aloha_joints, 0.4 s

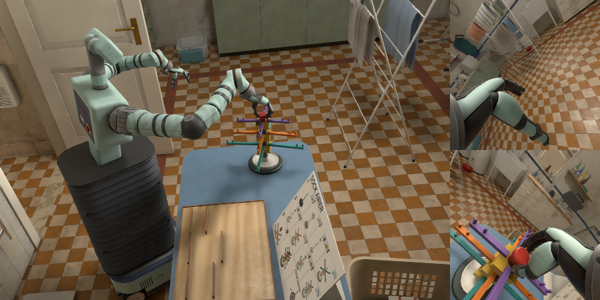R joints 78 84 -54 94 97 -105 104, 565 -437 264, 0 1 -100, 73 -68 -1, 29, tips 11 18 104, 20 60 105, 5 59 105. L joints 49 65 -32 122 80 -102 88, 505 240 150, 0 0 -100, -100 0 0, 81, tips 13 10 103, 18 -89 104, 3 -90 105. Torso joints 223. Base. Camera -259 -1679 1256, 36 71 -61, 85 -52 -10
[0.853, 1.128, -0.561, 2.123, 1.400, -1.777, 1.533, 1.00, 0.013, 0.010, 0.103, 0.018, -0.089, 0.104, 0.003, -0.090, 0.105, 1.357, 1.467, -0.950, 1.640, 1.689, -1.832, 1.815, 0.36, 0.011, 0.018, 0.104, 0.020, 0.060, 0.105, 0.005, 0.059, 0.105, 0.223, 0.000, 0.000, 0.000]

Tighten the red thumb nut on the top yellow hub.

[0.852, 1.127, -0.560, 2.120, 1.400, -1.775, 1.529, 1.00, 0.013, 0.010, 0.103, 0.018, -0.089, 0.104, 0.003, -0.090, 0.105, 1.706, 1.245, -1.383, 1.348, 2.115, -2.415, 2.850, 0.17, 0.017, 0.032, 0.101, 0.019, 0.053, 0.104, 0.005, 0.055, 0.103, 0.223, 0.000, 0.000, 0.000]
